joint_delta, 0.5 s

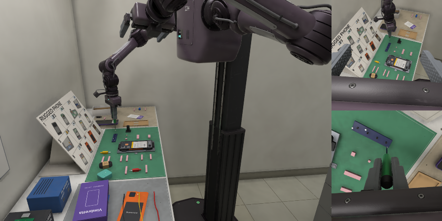R joints 60 57 -93 90 -60 -16 -80, 425 -308 118, 0 0 -100, 34 -94 0, 14. L joints -24 71 49 136 -63 43 -120, 353 173 557, 15 -88 -45, -99 -11 -13, 110. Torso joints 934. Base. Camera 504 862 562, -30 -89 -34, -95 32 0

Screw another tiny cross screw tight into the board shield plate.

R515474490520483488440486 L500500500499500500499500
